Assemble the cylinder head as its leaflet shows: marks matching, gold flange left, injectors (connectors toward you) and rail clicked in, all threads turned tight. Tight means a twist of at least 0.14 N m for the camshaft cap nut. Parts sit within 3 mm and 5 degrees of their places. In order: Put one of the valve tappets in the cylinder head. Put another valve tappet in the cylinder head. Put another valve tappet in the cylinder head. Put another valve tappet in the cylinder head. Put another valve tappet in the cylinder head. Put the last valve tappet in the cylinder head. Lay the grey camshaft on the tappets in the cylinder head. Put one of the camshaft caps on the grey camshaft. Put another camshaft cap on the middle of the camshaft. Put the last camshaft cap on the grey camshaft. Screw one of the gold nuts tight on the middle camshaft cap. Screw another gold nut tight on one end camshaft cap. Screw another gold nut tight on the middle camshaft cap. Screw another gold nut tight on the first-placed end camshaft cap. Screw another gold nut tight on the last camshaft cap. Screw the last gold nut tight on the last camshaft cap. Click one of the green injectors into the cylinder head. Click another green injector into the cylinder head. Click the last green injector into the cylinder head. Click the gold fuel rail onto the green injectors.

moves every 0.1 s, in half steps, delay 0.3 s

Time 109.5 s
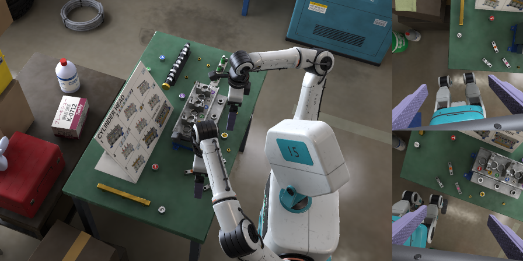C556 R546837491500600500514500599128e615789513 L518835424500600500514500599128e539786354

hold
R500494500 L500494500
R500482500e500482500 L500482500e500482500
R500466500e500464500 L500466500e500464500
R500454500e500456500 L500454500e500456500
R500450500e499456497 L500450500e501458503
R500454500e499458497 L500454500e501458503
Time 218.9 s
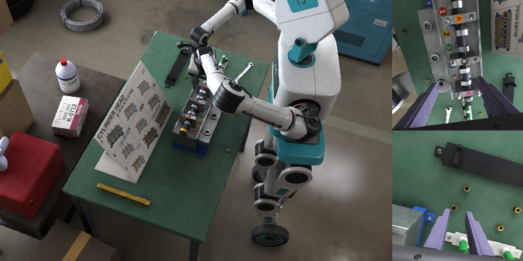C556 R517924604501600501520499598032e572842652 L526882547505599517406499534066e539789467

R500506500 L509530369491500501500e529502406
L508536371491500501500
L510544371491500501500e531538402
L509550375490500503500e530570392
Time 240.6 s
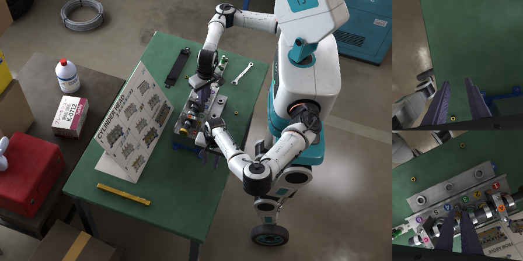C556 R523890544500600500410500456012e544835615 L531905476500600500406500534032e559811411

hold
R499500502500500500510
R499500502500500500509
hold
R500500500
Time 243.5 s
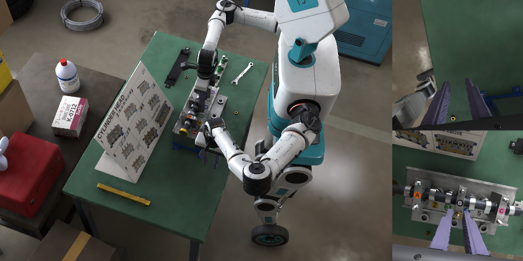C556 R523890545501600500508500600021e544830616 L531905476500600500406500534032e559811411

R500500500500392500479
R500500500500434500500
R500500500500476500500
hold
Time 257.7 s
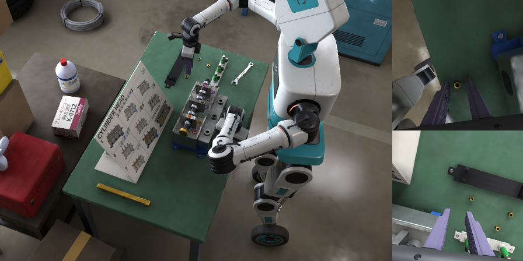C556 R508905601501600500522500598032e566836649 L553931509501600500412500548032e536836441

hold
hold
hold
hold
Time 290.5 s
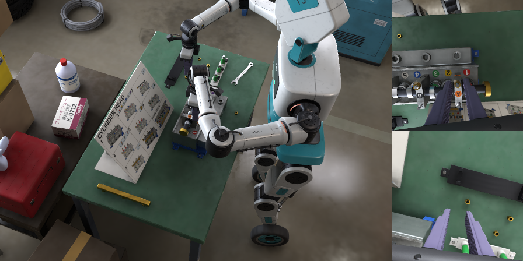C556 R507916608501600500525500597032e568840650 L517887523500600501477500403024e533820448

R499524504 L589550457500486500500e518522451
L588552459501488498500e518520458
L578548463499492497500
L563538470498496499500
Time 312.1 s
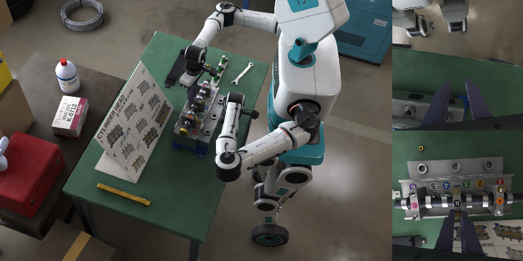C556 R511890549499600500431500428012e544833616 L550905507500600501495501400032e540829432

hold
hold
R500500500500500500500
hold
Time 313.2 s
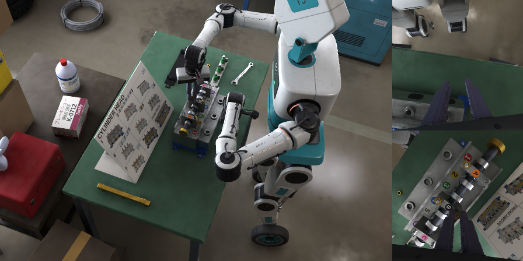C556 R511890549500600500402500483022e544834615 L550905507500600501495501400032e540829432

R500500500500450500500
R500500500500408500500
R500500500500388500500
R500500500500384500500
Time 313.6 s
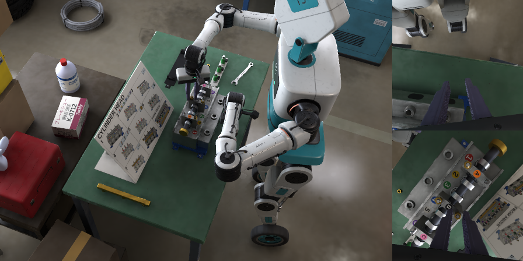C556 R511890549500600500406500467021e544834616 L550905507500600501495501400032e540829432

R500500500500384500500
R498500499500386500500
R498500499499386502500
R501500498498384499500
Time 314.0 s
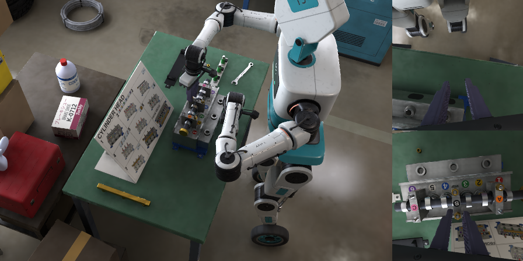C556 R511890549500600500473500404021e544833616 L550905507500600501495501400032e540829432

R502500501500384500500
R500500500500384500500
R500500500500384500500
R500500500500384500500
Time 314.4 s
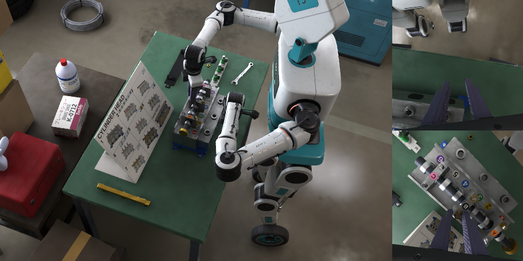C556 R511890549500600499547500412021e544832616 L550905507500600501495501400032e540829432

R500500500500386500500
R500500500500386500500
R500500500500384500500
R500500500500384500500
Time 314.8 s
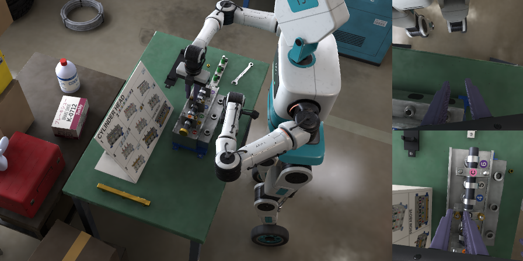C556 R511890549500600500598500479021e544831616 L550905507500600501495501400032e540829432

R500500500500384500500
R500500500501384498500
R500500500501384498500
R500500500500386500500
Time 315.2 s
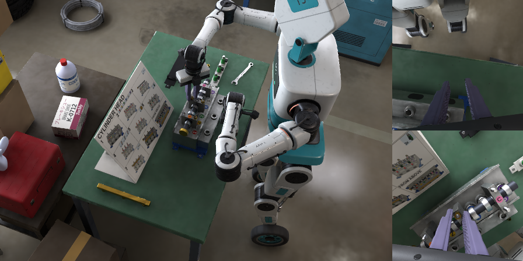C556 R511890549500600500579500562021e544830616 L550905507500600501495501400032e540829432

R500500500500386500500
R500500500500384500500
R500500500500384500500
R500500500500392500479
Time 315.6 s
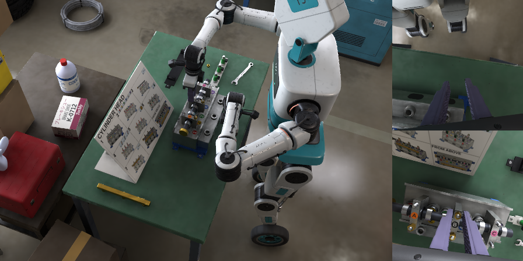C556 R511890549501600500504500600021e543829616 L550905507500600501495501400032e540829432

R500500500500432500500
hold
hold
R500500500500508500500
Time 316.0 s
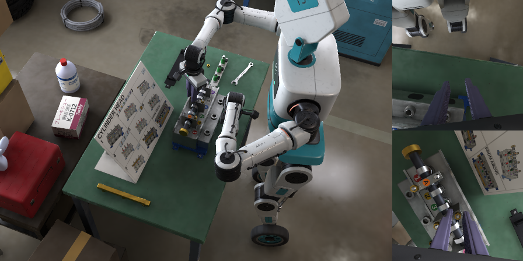C556 R511890549500600501436500577015e543829616 L550905507500600501495501400032e540829432

R500500500500548500500
R500500500500592500500
R500500500500612500500
R500500500500616500500
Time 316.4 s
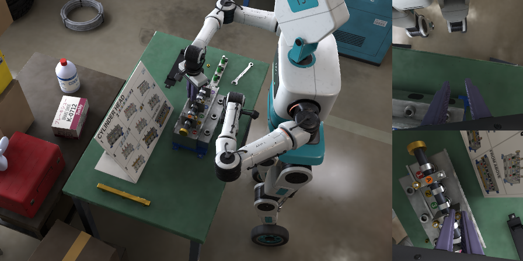C556 R511890549500600501447500585012e543829616 L550905507500600501495501400032e540829432

R500500500500616500500
R501500498500616500500
R501500498500616500500
R501500498500614500500
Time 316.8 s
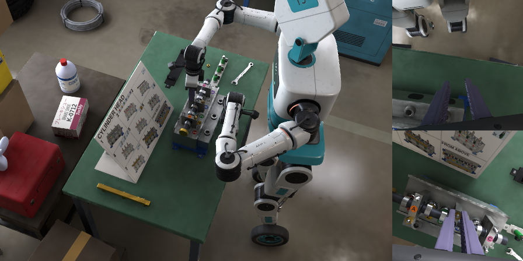C556 R511890549501600500530500595012e544829616 L550905507500600501495501400032e540829432

R501500498500614500500
R501500498500616500500
R501500498500616500500
R501500498500616500500
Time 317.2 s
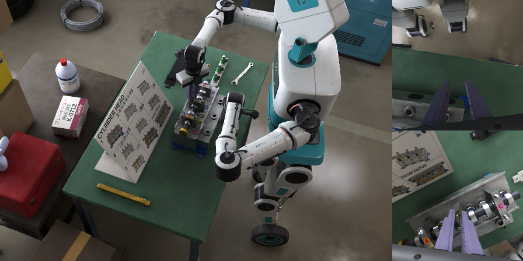C556 R511890549501600500596500528012e544830616 L550905507500600501495501400032e540829432

R501500498500616500500
R501500498500614500500
R501500498499614502500
R499500497499616502500
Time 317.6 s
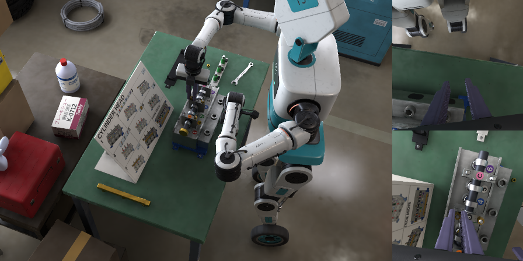C556 R511890549500600500589500453012e544831616 L550905507500600501495501400032e540829432

R498500499500616500500
R498500499500616500500
R498500499500616500500
R500500500500616500500
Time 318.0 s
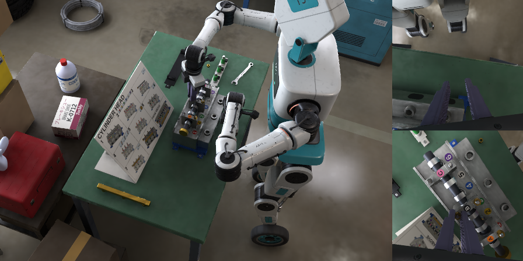C556 R511890549500600500522500402012e544832616 L550905507500600501495501400032e540829432

R500500500500616500500
R500500500500614500500
R500500500500614500500
R500500500500608500500
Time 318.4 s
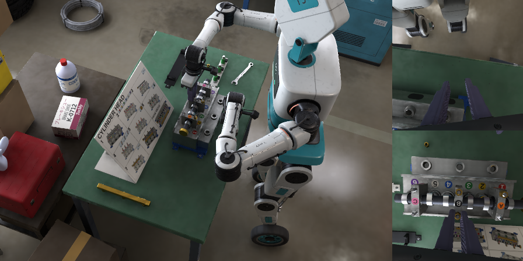C556 R511890549499600500439500421012e544833616 L550905507500600501495501400032e540829432

R500500500500568500500
R500500500500524500500
hold
hold
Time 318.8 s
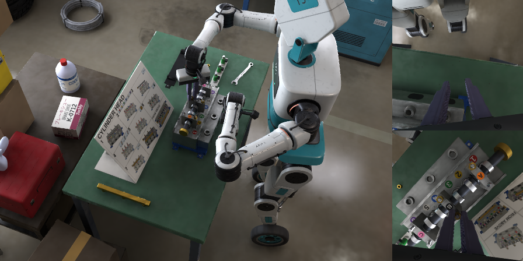C556 R511891549500600500402500481012e544835616 L550905507500600501495501400032e540829432

R500500500500500500510
R500500500500500500509
hold
hold
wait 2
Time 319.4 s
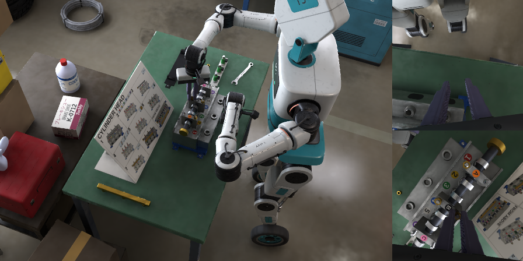C556 R511891549500600500402500482021e544835616 L550905507500600501495501400032e540829432

R500500500500492500500
R500500500500452500500
R500500500500408500500
R500500500500388500500
R500500500500384500500
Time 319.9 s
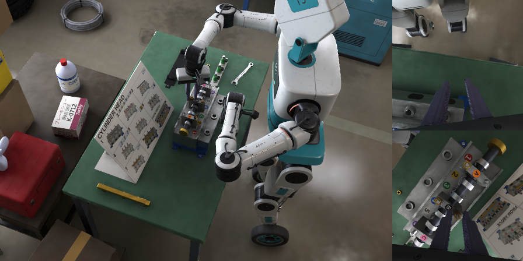C556 R511891549500600500403500475021e544834616 L550905507500600501495501400032e540829432

R500500500500384500500
R500500500500386500500
R500500500499386502500
R500500500499384502500
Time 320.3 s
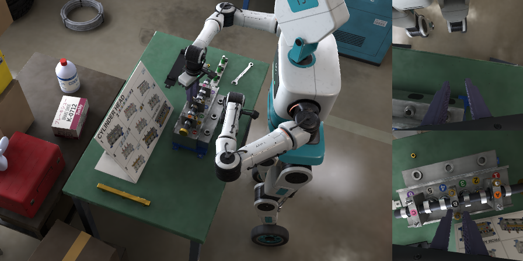C556 R511891549500600500453500412021e544833616 L550905507500600501495501400032e540829432

R500500500500384500500
R500500500501384498500
R500500500500384500500
R500500500500384500500
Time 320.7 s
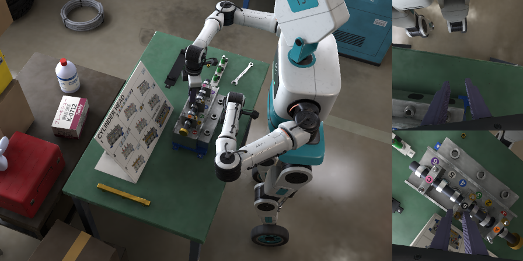C556 R511891549499600499537500407021e544832617 L550905507500600501495501400032e540829432

R500500500500384500500
R500500500500386500500
R500500500500386500500
R500500500500384500500
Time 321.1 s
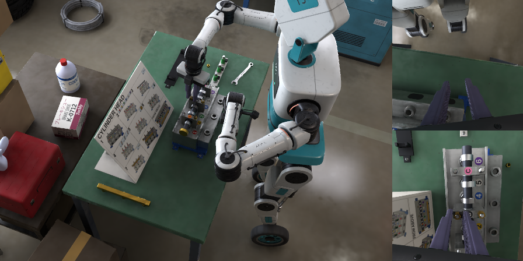C556 R511891549500600500595500469021e544831616 L550905507500600501495501400032e540829432

R500500500500384500500
R500500500501384498500
R500500500501384498500
R500500500500384500500
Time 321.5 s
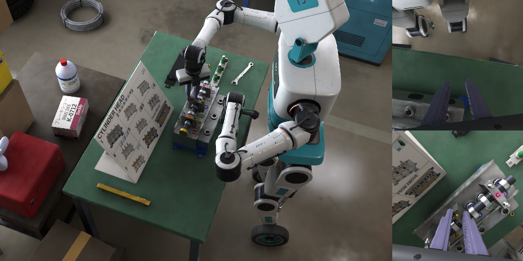C556 R511891549500600500585500553021e544830616 L550905507500600501495501400032e540829432

R500500500500384500500
R500500500500386500500
R500500500500386500500
R500500500500392500479
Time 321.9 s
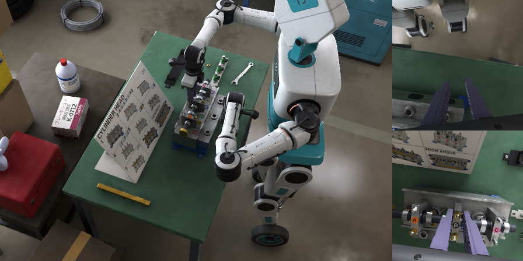C556 R511891549501600500514500599021e543829616 L550905507500600501495501400032e540829432

R499500502500432500500
R500500500500476500500
hold
R500500500500508500500
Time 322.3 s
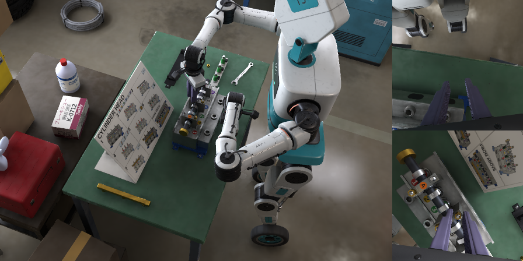C556 R511891549500600501439500579019e543829616 L550905507500600501495501400032e540829432

R500500500500548500500
R500500500500590500500
R500500500500608500500
R500500500500610500500
